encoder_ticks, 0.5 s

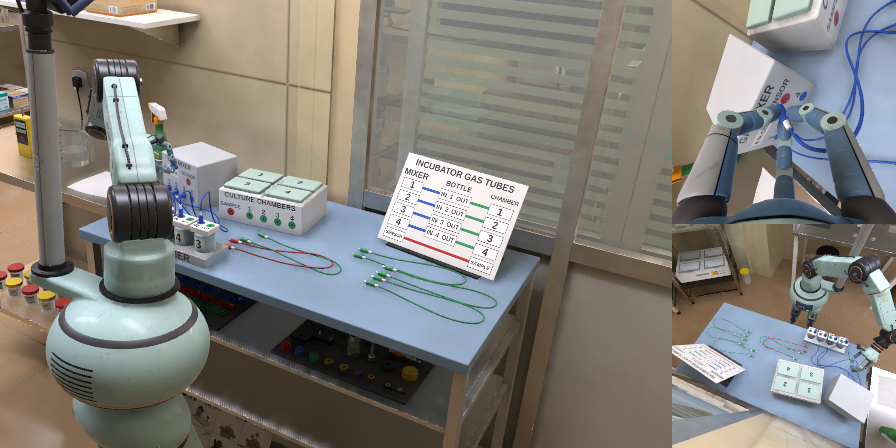R joints -53 50 76 -65 61 -70, 532 409 154, 70 -33 -64, -62 16 -77, 8, tips 0 -13 145, 10 6 145, -10 6 145. Torso joints 314. Base. Camera -963 -968 897, 80 43 -42, 49 -87 5
1441,2614,2911,1303,2747,1257,8,0,-13,145,10,6,145,-10,6,145,314,0,0,2048

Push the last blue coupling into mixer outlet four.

1443,2701,2986,1109,2691,1381,11,0,-2,139,-19,-4,125,19,-4,125,314,0,0,2048
